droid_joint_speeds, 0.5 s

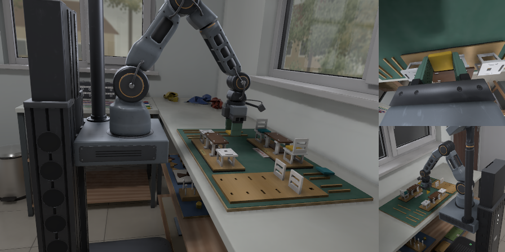R joints -2 24 121 1 36 0, 445 14 102, 0 1 -100, 2 -100 -1, 44. Torso joints 465. Base. Camera 49 -905 372, 23 94 -26, 97 -22 6

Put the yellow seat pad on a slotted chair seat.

[0.54, -0.24, 0.30, 0.00, -0.07, -0.51, 0.59, 0.000, 0.000, 0.000, 0.000]
